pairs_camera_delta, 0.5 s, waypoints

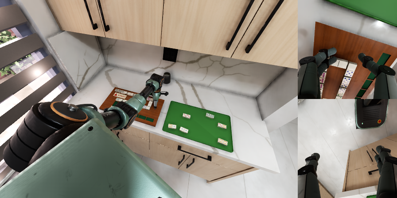R 322 519 431, 8 69 72, -73 -46 52, 126, tips 0 -75 146, 12 74 147, -12 74 147. L 50 38 915, 0 65 76, -9 76 -65, 50, tips 0 34 146, 12 -33 147, -12 -33 147. Base. Head 40 50. Camera 783, 0 -65 -76

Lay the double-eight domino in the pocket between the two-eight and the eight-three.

R: position x=+0 y=+0 z=+0 index index_x=+0 index_y=+0 index_z=+0 middle middle_x=+0 middle_y=+0 middle_z=+0 | L: position x=+17 y=+2 z=+3 rotation rx=-0.1 ry=-0.3 rz=-0.4 thumb thumb_x=+0 thumb_y=+0 thumb_z=+0 index index_x=+0 index_y=+0 index_z=+0 middle middle_x=+0 middle_y=+0 middle_z=+0 | base forward=+0 left=+0 turn_left=+0.0 | head pan=-0.1 tilt=+0.0
